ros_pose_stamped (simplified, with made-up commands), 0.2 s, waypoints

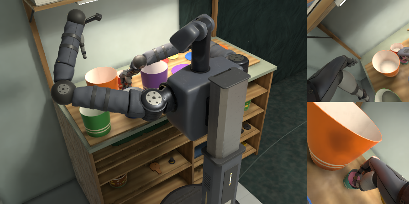R 598 72 61, 0 1 -100, 95 32 0, 2, tips 15 34 125, 16 58 126, 6 44 67, -10 42 59, -21 40 53. L 519 321 405, 0 0 -100, -100 0 0, 96, tips 15 12 123, 21 -106 124, 4 -106 125, -13 -107 122, -28 -104 102. Base. Camera -781 719 1056, 69 -41 -59, -55 -84 -6
right_pose: {position: {x: 0.5976, y: 0.0716, z: 0.0608}, orientation: {x: -0.582, y: -0.813, z: -0.003, w: 0.001}}
right_gripper: {position: 0.0022}
right_thumb: {thumb_x: 0.0146, thumb_y: 0.0341, thumb_z: 0.1250}
right_index: {index_x: 0.0156, index_y: 0.0584, index_z: 0.1261}
right_middle: {middle_x: 0.0063, middle_y: 0.0441, middle_z: 0.0668}
right_ring: {ring_x: -0.0097, ring_y: 0.0418, ring_z: 0.0589}
right_little: {little_x: -0.0213, little_y: 0.0402, little_z: 0.0535}
left_pose: {position: {x: 0.5194, y: 0.3214, z: 0.4054}, orientation: {x: 0.707, y: -0.707, z: 0.000, w: 0.000}}
left_gripper: {position: 0.0960}
left_thumb: {thumb_x: 0.0151, thumb_y: 0.0120, thumb_z: 0.1231}
left_index: {index_x: 0.0211, index_y: -0.1057, index_z: 0.1242}
left_middle: {middle_x: 0.0040, middle_y: -0.1062, middle_z: 0.1253}
left_ring: {ring_x: -0.0125, ring_y: -0.1069, ring_z: 0.1215}
left_little: {little_x: -0.0281, little_y: -0.1044, little_z: 0.1022}
base: {forward: 0.0000, left: 0.0000, turn_left: 0.000}

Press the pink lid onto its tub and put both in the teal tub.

right_pose: {position: {x: 0.5975, y: 0.0712, z: 0.0599}, orientation: {x: -0.578, y: -0.816, z: -0.003, w: 0.001}}
right_gripper: {position: 0.0002}
right_thumb: {thumb_x: 0.0146, thumb_y: 0.0381, thumb_z: 0.1235}
right_index: {index_x: 0.0161, index_y: 0.0544, index_z: 0.1246}
right_middle: {middle_x: 0.0062, middle_y: 0.0440, middle_z: 0.0665}
right_ring: {ring_x: -0.0098, ring_y: 0.0419, ring_z: 0.0586}
right_little: {little_x: -0.0210, little_y: 0.0402, little_z: 0.0534}
left_pose: {position: {x: 0.5195, y: 0.3213, z: 0.4053}, orientation: {x: 0.707, y: -0.707, z: 0.000, w: 0.000}}
